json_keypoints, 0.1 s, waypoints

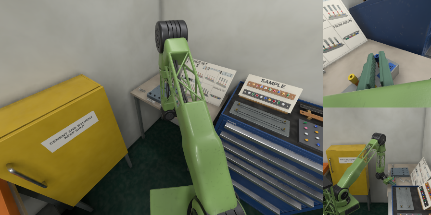R 657 -144 66, 14 -98 -18, -99 -14 0, 11. Base. Head -5 44. Camera 22 187 741, 72 -6 -69, -9 -100 0
{"arm": {"points": [641.3, -26.7, 87.4, 672.7, -141.6, 66.3, 642.3, -145.8, 66.3]}, "base": [0.0, 0.0, 0.000], "head": [-0.090, 0.768]}

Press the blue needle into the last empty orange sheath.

{"arm": {"points": [641.8, -26.6, 87.0, 677.1, -141.1, 66.1, 637.9, -146.3, 65.9]}, "base": [-0.1, 0.1, 0.000], "head": [-0.105, 0.769]}
